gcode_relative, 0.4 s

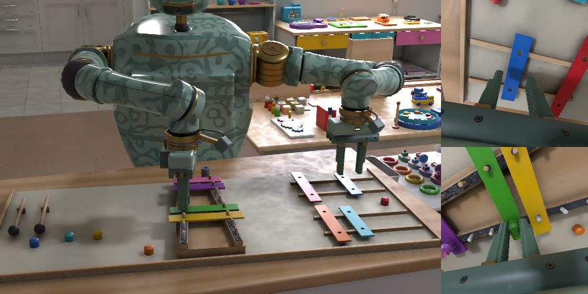R 604 0 925, 0 0 -100, 100 -10 0, 17. L 431 390 919, 0 0 -100, 11 -99 0, 36. Base. Camera 1719 7 1456, -94 6 -35, 6 100 0

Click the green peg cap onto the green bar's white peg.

T1 G91 G1 X0.0 Y0.0 Z0.0 A0.0 B0.0 C0.0 S0.0
T2 G91 G1 X-0.4 Y0.1 Z-3.6
